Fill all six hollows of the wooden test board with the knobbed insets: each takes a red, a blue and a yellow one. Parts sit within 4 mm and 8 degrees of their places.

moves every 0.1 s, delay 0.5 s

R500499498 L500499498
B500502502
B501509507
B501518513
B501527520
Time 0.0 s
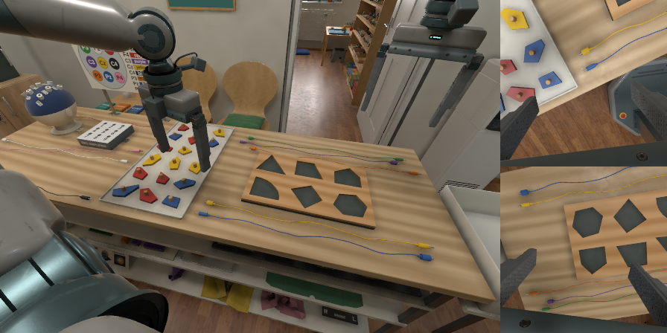C541 R583558365500600500415500553128e604506283 L458584355500600500585500447128e381499324 E533541

B502535527
B502542533
B502549538
B502554542
L499499499 B502558546
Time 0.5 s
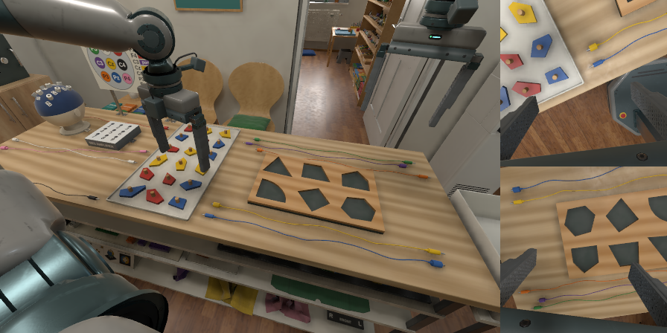C540 R582559365500600500415500553128e603506284 L457583355499600500585500447128e379499324 E533541

B501562548
B501565550
B502565551
B502564551
B502563549
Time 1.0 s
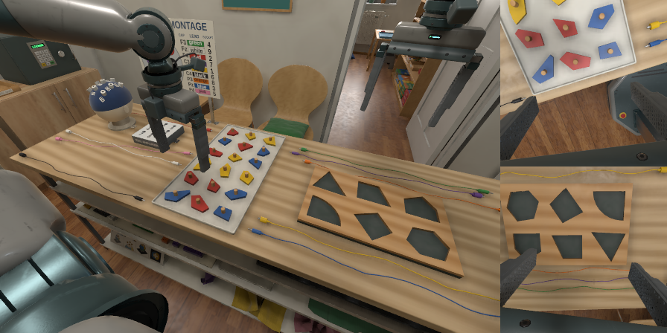C541 R582559365500600500415500553128e607506279 L458584355500600500585500447128e385499323 E533541

B502561547
B502556544
B501551540
B501545535
B502538529
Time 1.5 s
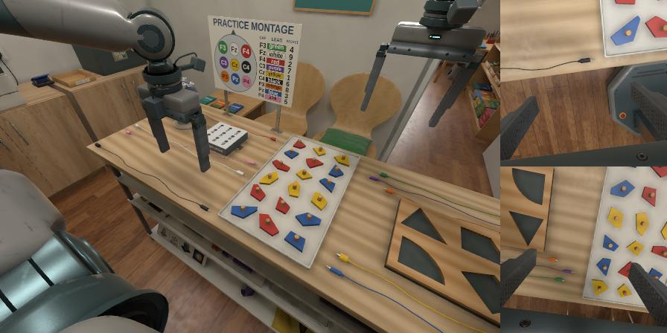C541 R582559365500600500415500553128e604505283 L458584355500600500585500447128e381499323 E533541

B502529523
B501521517
B501513510
hold
hold
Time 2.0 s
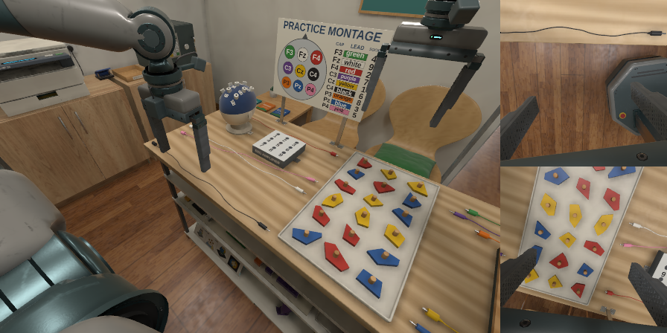C541 R583558365500600500415501553128e605505283 L458584355500600500585500447128e382498323 E533541

hold
hold
hold
hold
hold
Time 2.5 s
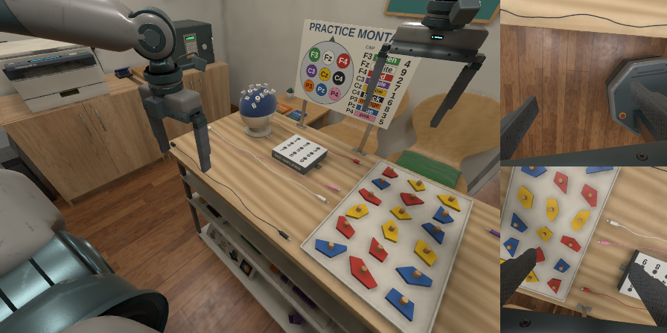C541 R583558365500600500415500553128e605506283 L458583355500600500585500447128e381498323 E533541

hold
hold
E490500
E466500
E433500
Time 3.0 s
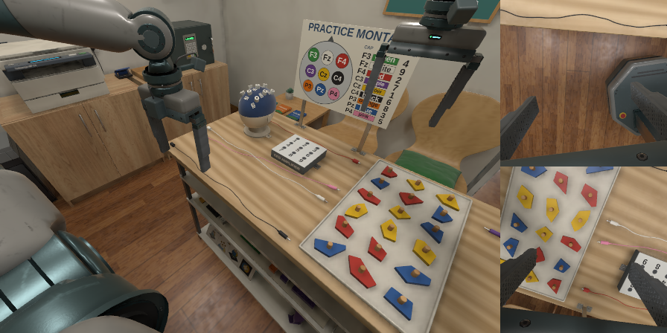C541 R583558365500600500415500553128e604506283 L458584355500600500585500447128e381499324 E533541

E401500
E375501
E361501
E360501
E371500
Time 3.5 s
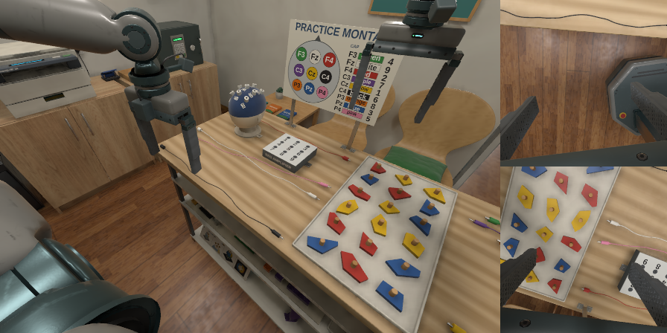C541 R566558374500600500409500542128e597506295 L443584349500600500591500458128e371499309 E526541

E395500
E429500
hold
hold
hold
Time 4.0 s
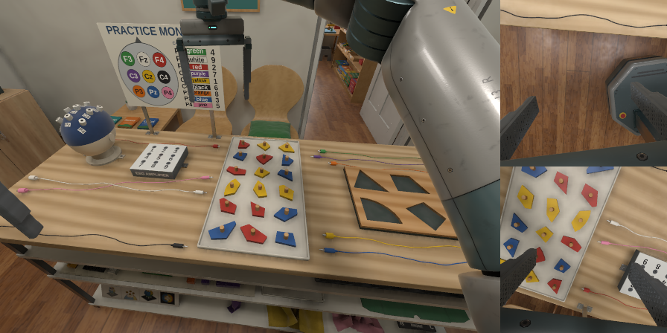C541 R457558382500600500404500473128e531506342 L380584284500600500596500527128e351499206 E485541

hold
hold
hold
hold
R502503497500504500460
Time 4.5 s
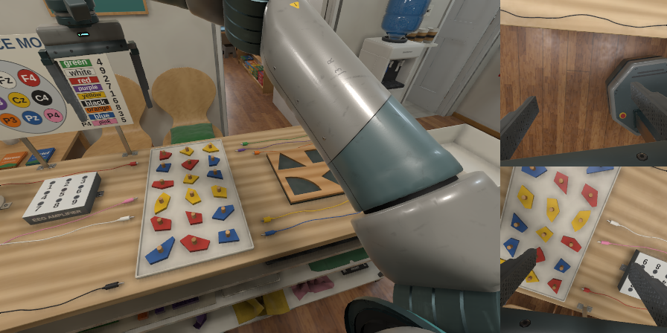C541 R421558367500600500413500451128e503506347 L370584252500600500587500549128e361499170 E471541

R504508494500510500460
R507518489500520500460
R510528484500529500460
R512538479500536501460
R513546475500539501470
R514551473500541501500e516505510
R514553472499541500500e511504507
R514554473499542500500
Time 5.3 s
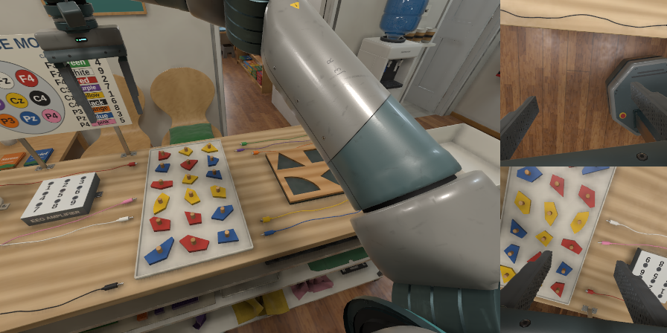C541 R422562364500600500407500464073e506506348 L370584252500600500587500549128e361499170 E471541

R514554474499542500500
R513555475499542500500
R513556477500541501500
R511556480500538501500e493511502
R510555483500534501500e490512501
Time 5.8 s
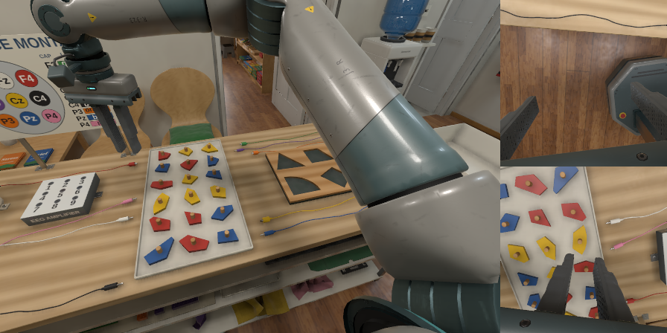C541 R427583354500600501402500520028e512507352 L370584252500600500587500549128e361499170 E471541

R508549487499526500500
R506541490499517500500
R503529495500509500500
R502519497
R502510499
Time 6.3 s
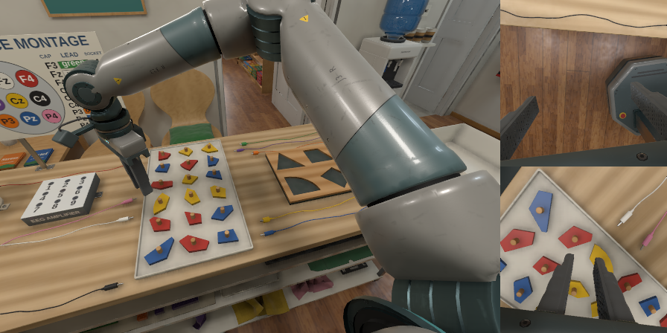C541 R431607345500600501430499571028e511511353 L370584252500600500587500549128e361499170 E471541

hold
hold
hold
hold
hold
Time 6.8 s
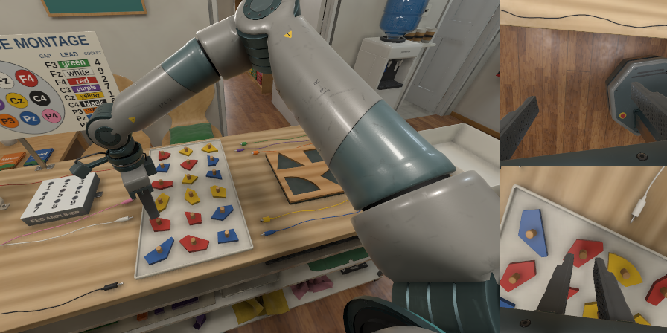C541 R433621342500600500445500584028e508516354 L370584252500600500587500549128e361499170 E471541

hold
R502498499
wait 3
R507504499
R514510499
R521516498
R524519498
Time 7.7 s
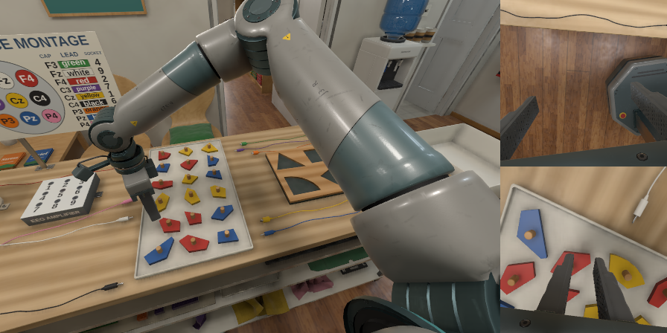C541 R433622342500600500445500584028e508516354 L370584252500600500587500549128e361499170 E471541

R519520498
R511518498
R505515499
R502510500
R501505500
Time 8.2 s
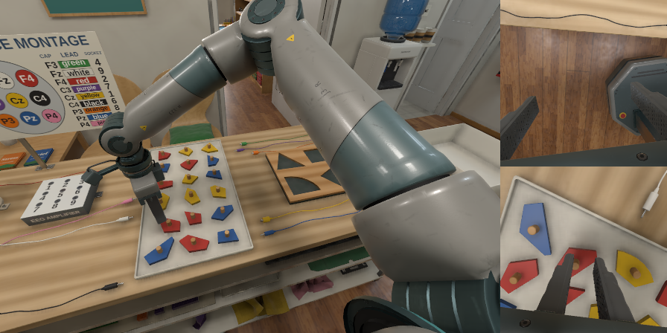C541 R438626342500600500445500584028e511517356 L370584252500600500587500549128e361499170 E471541

hold
R501500499
R501500499500500501479
hold
R501499500
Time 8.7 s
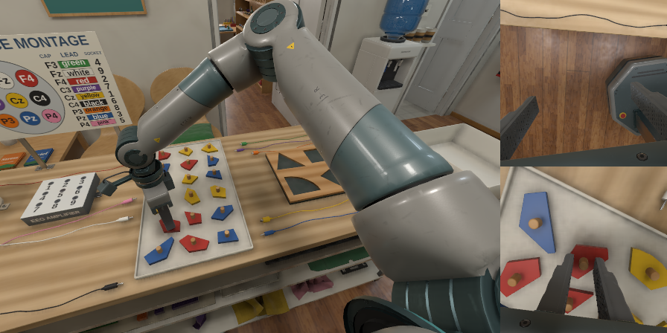C541 R441632341500600500445500584028e511520357 L370584252500600500587500550128e361499170 E471541

hold
R501498500
R501494500
R502487500e502492498
R509476502e510485498
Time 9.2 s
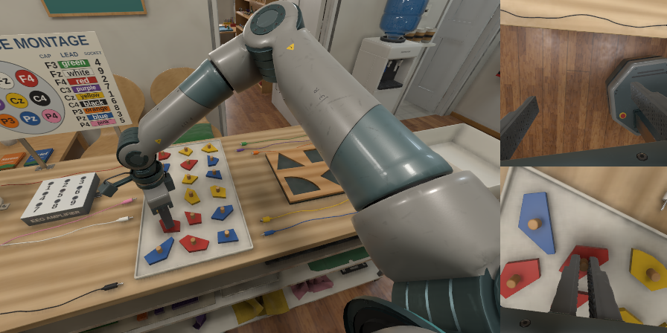C541 R441633341500600500445500584012e512520358 L370584252500600500587500549128e361499170 E471541

R518468505500499500500e522480500
R535467512499497500500e539480505
R550470518499494499500
R562479522499493499500
R567487524500493499500
R569493524500493500500e572506511
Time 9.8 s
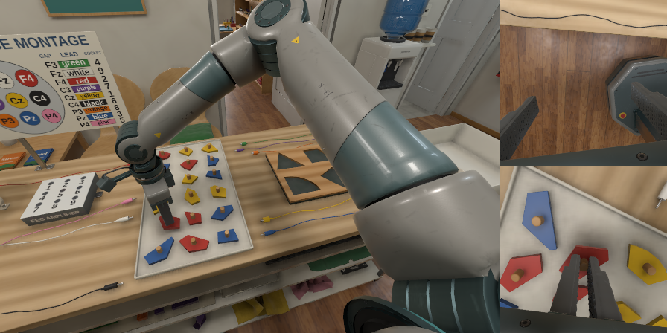C541 R443626342499600501445499584012e515515357 L370584252500600500587500549128e361499170 E471541

R569497524500493500500e575515510
R569499524500492499500
R569500524500492499500e576522502
R569500524500492499500e576527498
R569500525500493499500e575526493
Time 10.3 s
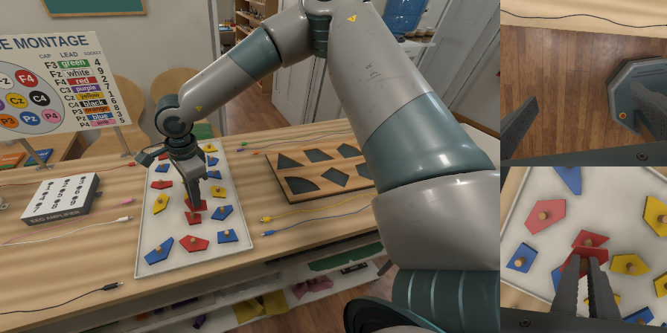C541 R466618351499600500438500578012e542511362 L370584252500600500587500549128e361499169 E471541

R569500525500493499500e574529489
R569500525500493499500e572530484
R569500524500493499500e569526479
R569500525500493500500
R569499525501493499500
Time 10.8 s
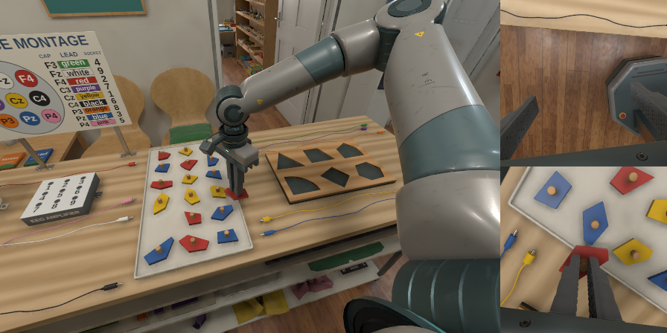C541 R494618362499600500429500571012e575520362 L370583252500600500587500549128e361499169 E471541

R568499524501492499500
R568499524501492499500e551527470
R569499525500493499500
R569500525500493499500
R569500524500493499500
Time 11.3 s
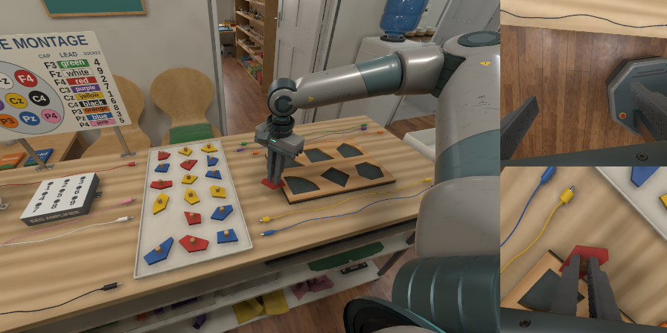C541 R523618373499600499422500563012e604531354 L370583252500600500587500549128e360499169 E471541

R569500524501493499500
R568499525501493499500
R568499525501492499500
R568499524500492499500
R568500525500493499500
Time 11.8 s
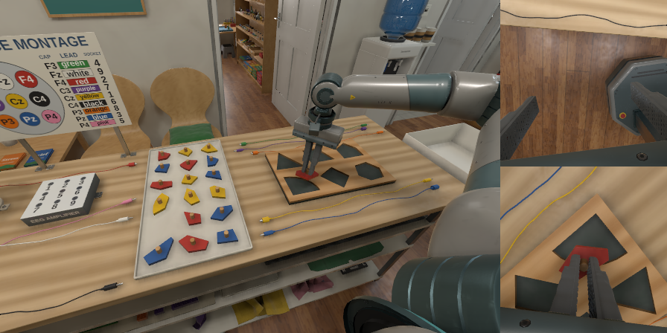C541 R551618384499600499416500554012e624542340 L370584252500600500587500549128e360499170 E471541

R568501524500493499500
R567504524501493499500
R565507523501494499500
R555512520501495499500
R542515516
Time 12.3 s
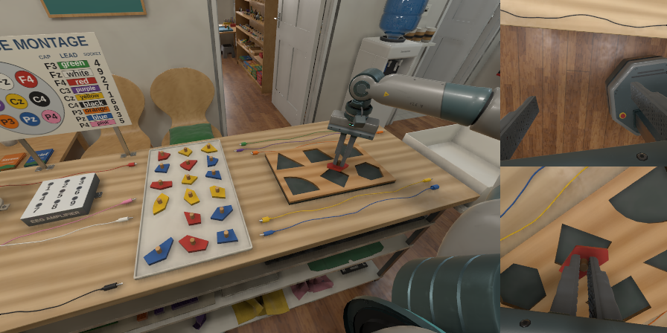C541 R580619395499600499410500544012e634549330 L370584253500600500587500549128e360499170 E471541

R525516510
R512513505
R504508501
hold
hold
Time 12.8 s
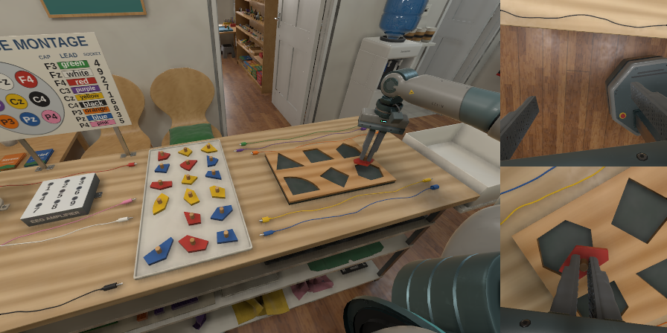C541 R605623405499600499407500537012e637552326 L370584253500600500587500549128e360499170 E471541

hold
hold
hold
R498499499
hold
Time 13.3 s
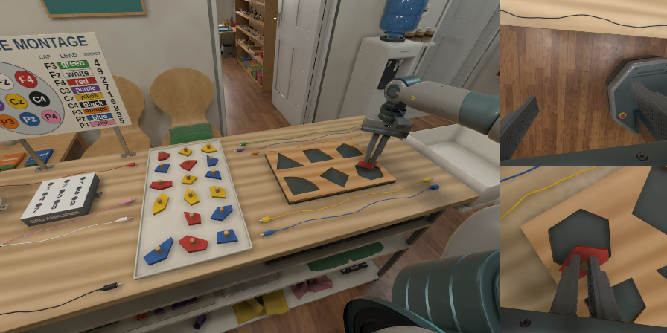C541 R608627406500600500407500536012e637552326 L370584253500600500587500549128e360499170 E471541

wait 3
R499499499
R498502499
R497504499500499500500
R497505499
R498505499
R499505499
R500505499
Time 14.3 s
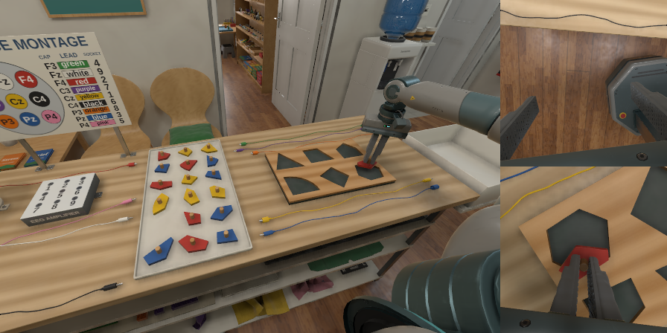C541 R607627406500600500407500536012e637552327 L370584253500600500587500549128e360499170 E471541

R500504500
R499504501
R499503502
R499503501
hold
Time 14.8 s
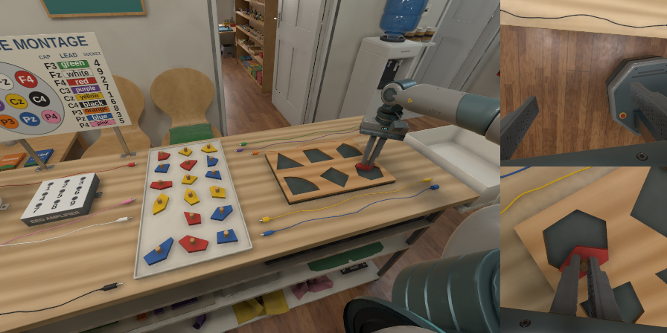C541 R607629406500600499406500535012e636552327 L370584253500600500587500549128e360499170 E471541

hold
hold
R500499499
hold
hold
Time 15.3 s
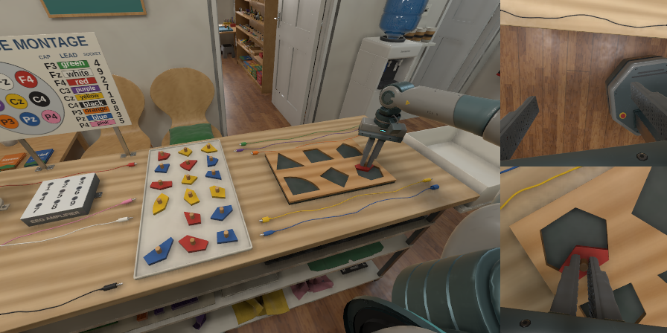C541 R606631407500600499406500535012e636552328 L370584253500600500587500549128e360499170 E471541

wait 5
R499500500500500500516
hold
R499495500501500500500
R499488499
R493477496501503500500
R484469492500506500500
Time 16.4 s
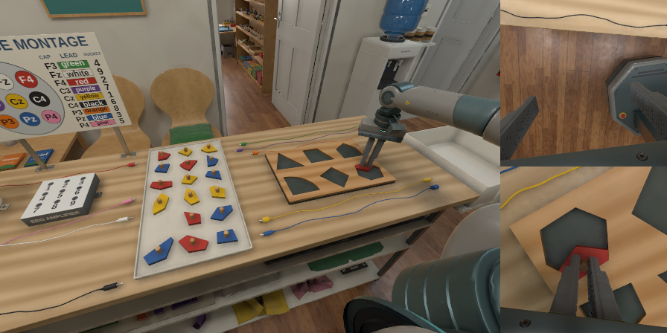C541 R606631407500600500406500535012e636552328 L370584253500600500587500549128e360499170 E471541

R467468486500512500500
R452473480500517500500
R441481476500521500500
R437488474499523500500
R435493473499524501500
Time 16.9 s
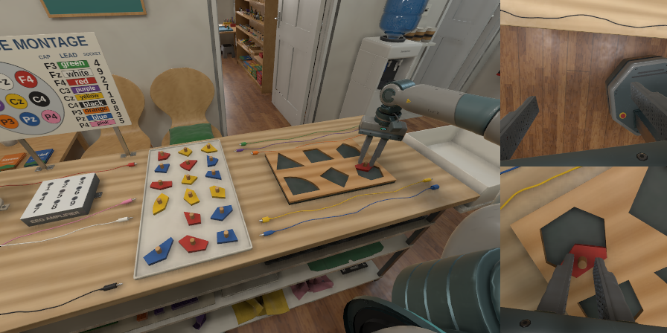C541 R605627407500600500407500537028e636552327 L370584252500600500587500549128e360499170 E471541

R434497472499524501500
R434499472500524501500e483489519
R434499472500524501500e478487524
R434499472500524501500e475486526
R434499472499524501500e472487528
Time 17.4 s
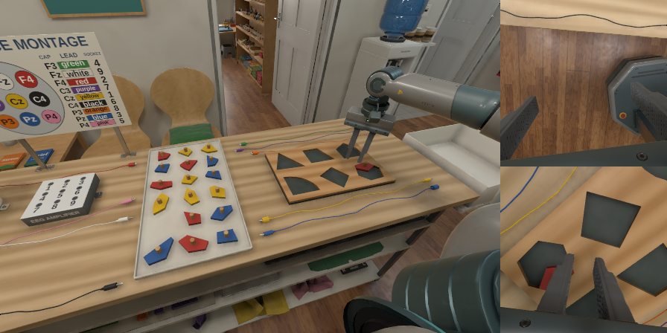C541 R584618398501600501420500560028e634550330 L370584253500600500587500549128e360499170 E471541

R434499472499524501500e466486531
R434499472500524501500e462486532
R434499472500525501500e459485532
R434499472500525501500e456487532
R435499472499524501500e450486532
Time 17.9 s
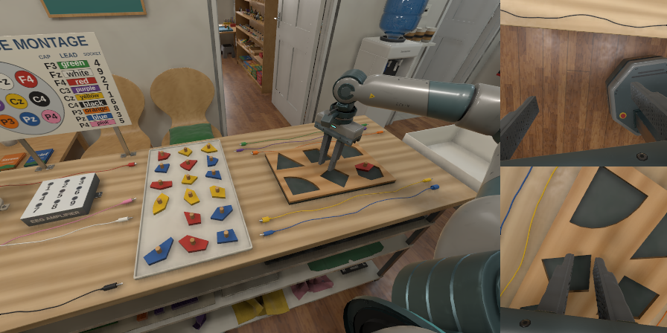C541 R554618386501600501449500586028e625545340 L370584253500600500587500549128e360499170 E471541

R434499473500524501500e447486531
R435500473500524501500e444486529
R435500473500524501500e440488527
R435500472500524501500e436490525
R435501472500524501500e434491522
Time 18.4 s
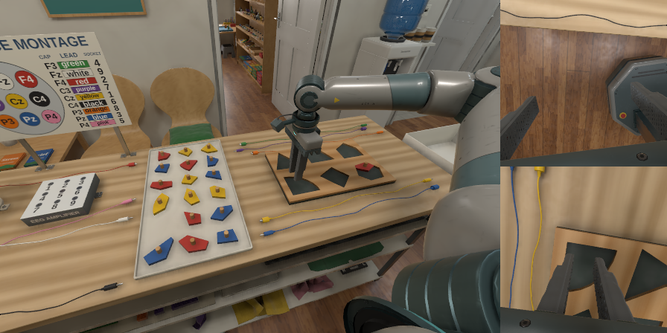C541 R529618375501600501478500598028e608539353 L370584252500600500587500549128e360499170 E471541

R436504473500523501500e433493519
R439507474500520501500e433496515
R448512478500515501500
R460516482500510501500
R475516489
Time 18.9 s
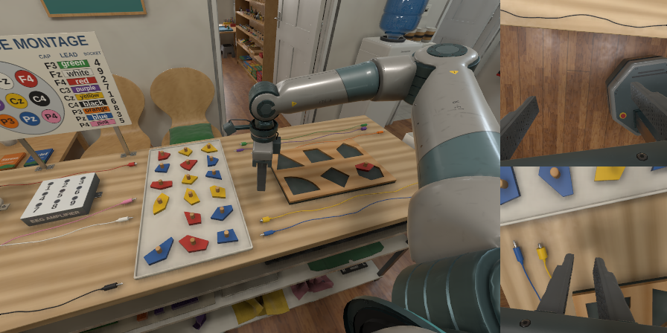C541 R502618364501600500513499599028e582534364 L370584252500600500587500549128e360499170 E471541

R487514494
R496509497500501501500
hold
hold
hold
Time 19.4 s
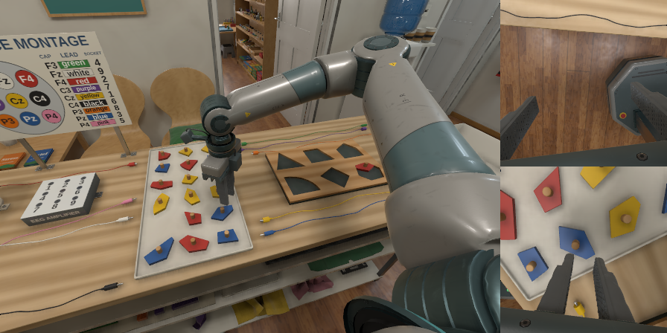C541 R480623354501600500536499593028e559534369 L370584252500600500587500549128e361499170 E471541

hold
hold
R502500500
R503500500
hold
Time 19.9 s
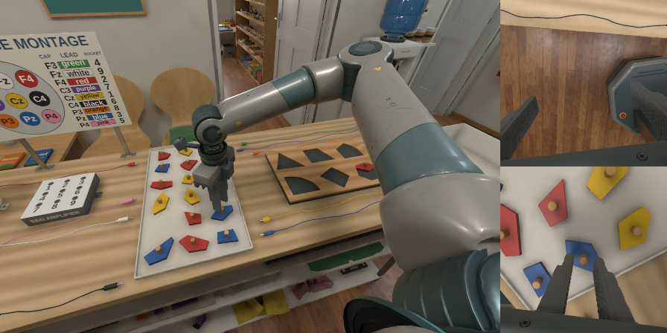C541 R477626353500600500538500593028e558535369 L370584252500600500587500549128e361499169 E471541

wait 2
R501506499
R502513499
R502517499
R501516499
R501512499
R501508499
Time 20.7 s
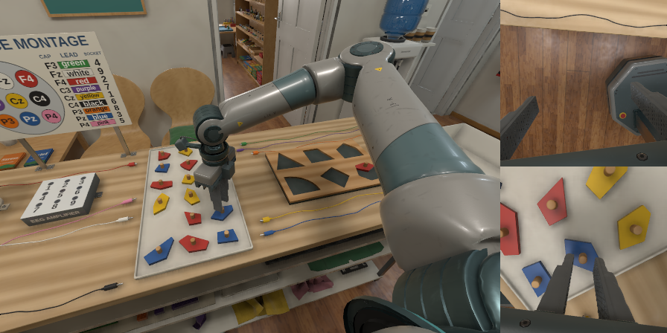C541 R478626354500600500538500593028e558536369 L370584252500600500587500549128e361499169 E471541

hold
hold
hold
R501499500500500500479
hold
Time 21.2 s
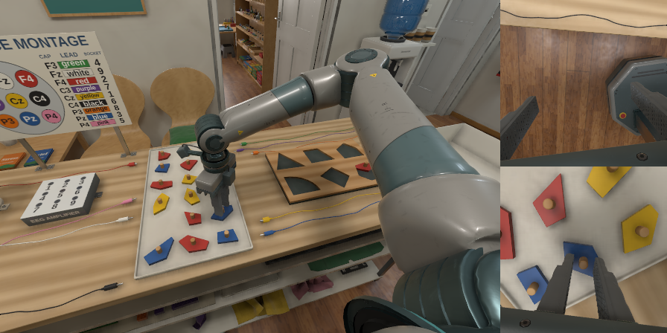C541 R478632353500600500538500593028e558540369 L370584252500600500587500549128e361499169 E471541

hold
hold
R501497499
R501492499
R504483501
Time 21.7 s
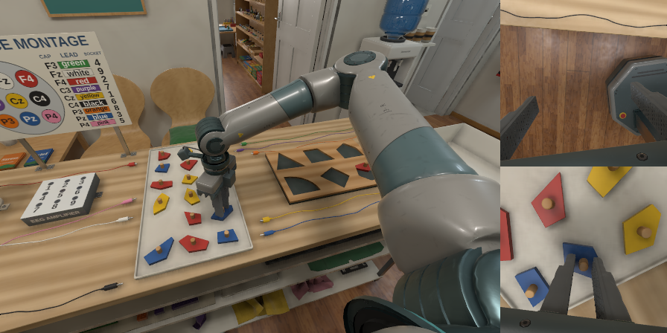C541 R478633353500600500538500593012e557540370 L370584252500600500587500549128e361499169 E471541

R511473503500499500500e512482496
R524467507500497500500
R539468511500496500500
R553474516499494500500
R561482518499493500500
R564489520500493500500
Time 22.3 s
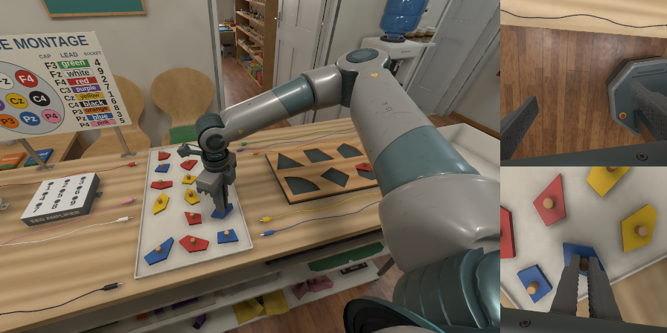C541 R479628354500600500538500593012e559537369 L370584252500600500587500549128e361499169 E471541

R565495519500493499500e562506479
R565498520500493499500e560508476
R565499519500493499500e559509473
R566500519500493499500e558512470
R566499519500493499500
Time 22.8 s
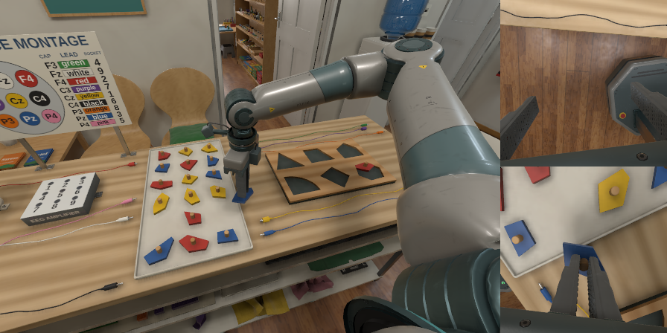C541 R499618360499600500530500596012e583534364 L370583252500600500587500549128e360499169 E471541

R566499520500493499500
R565499520500493499500
R565499520501493499500
R565499520501493500500
R565499519501493500500
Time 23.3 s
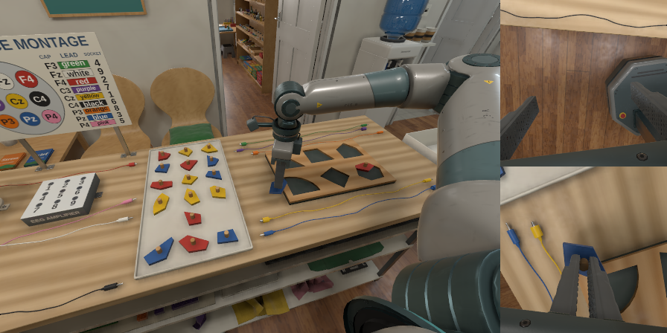C541 R526618369499600500520500598012e609539352 L370584252500600500587500549128e360499170 E471541

R565500519500493499500
R565500519500493499500
R565500520500493499500
R565499520501493499500
R565499519501493499500
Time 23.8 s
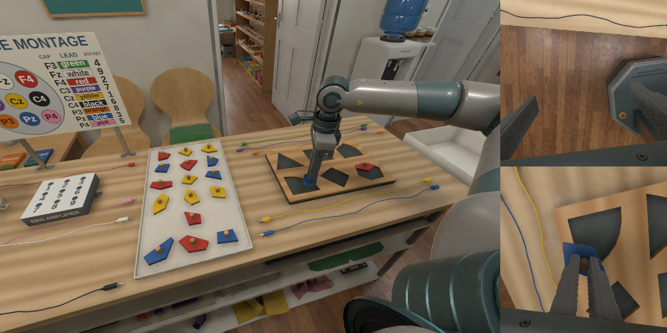C541 R553618379499600500509500600012e628546337 L370584252500600500587500549128e360499170 E471541

R565499519500493499500
R565501519500493499500
R564504520500493499500
R563507519501494499500
R556512517501495499500
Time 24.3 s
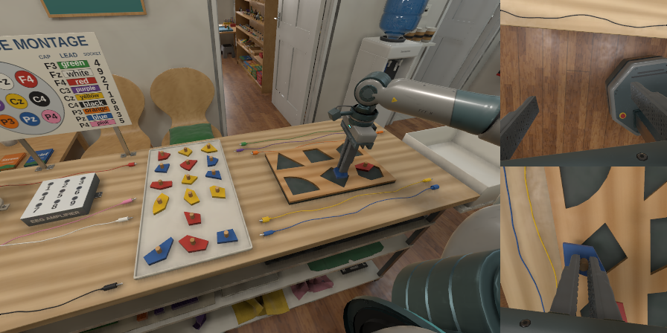C541 R580618387499600500499500600012e638552325 L370584253500600500587500549128e360499170 E471541

R544518513501496499500
R529520509
R515518504
R506512501
hold
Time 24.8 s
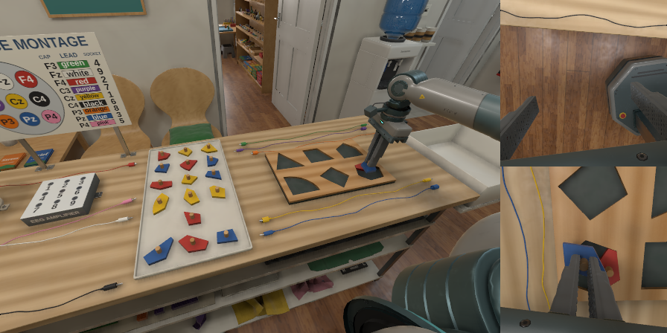C541 R606621396499600499489501599012e642554319 L370584253500600500587500549128e360499170 E471541

hold
hold
hold
hold
hold
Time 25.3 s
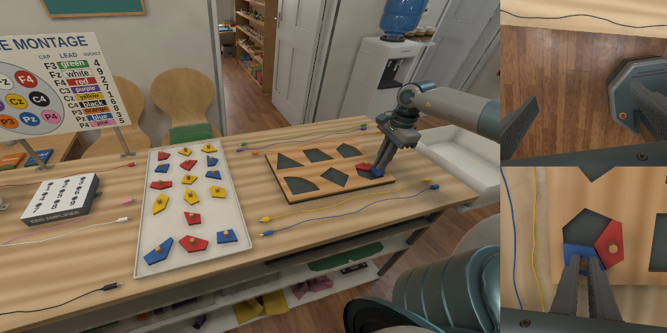C541 R614628399500600500487500599012e642555319 L370584253500600500587500549128e360499170 E471541

R498498499
hold
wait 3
R500499499
R500501499
R501502499
